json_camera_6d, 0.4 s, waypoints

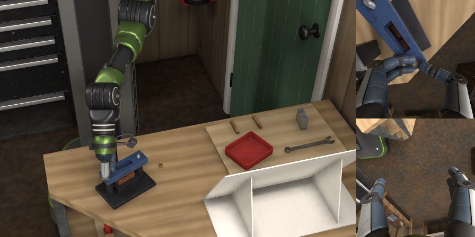R -563 102 1522, 0 74 68, -8 67 -73, 126, tips 0 -75 146, 12 74 147, -12 74 147. L -195 154 1589, 0 74 67, 2 67 -74, 5, tips 0 12 129, 12 -8 131, -12 -10 131. Base. Camera 1285, 0 -74 -67
{"right": {"position": [-0.563, 0.102, 1.522], "rotation": [0.997, 0.057, -0.060, -0.082, 0.674, -0.734], "gripper": 0.126, "thumb": [0.000, -0.075, 0.146], "index": [0.012, 0.074, 0.147], "middle": [-0.012, 0.074, 0.147]}, "left": {"position": [-0.195, 0.154, 1.589], "rotation": [1.000, -0.014, 0.015, 0.021, 0.674, -0.738], "gripper": 0.005, "thumb": [0.000, 0.012, 0.129], "index": [0.012, -0.008, 0.131], "middle": [-0.012, -0.010, 0.131]}, "base": [0.000, 0.000, 0.000]}

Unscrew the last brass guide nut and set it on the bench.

{"right": {"position": [-0.563, 0.102, 1.522], "rotation": [0.997, 0.057, -0.060, -0.082, 0.673, -0.735], "gripper": 0.126, "thumb": [0.000, -0.075, 0.146], "index": [0.012, 0.074, 0.147], "middle": [-0.012, 0.074, 0.147]}, "left": {"position": [-0.194, 0.157, 1.591], "rotation": [0.990, -0.097, 0.106, 0.144, 0.668, -0.730], "gripper": 0.000, "thumb": [0.000, 0.003, 0.124], "index": [0.012, -0.002, 0.127], "middle": [-0.012, -0.003, 0.127]}, "base": [0.000, 0.000, 0.000]}
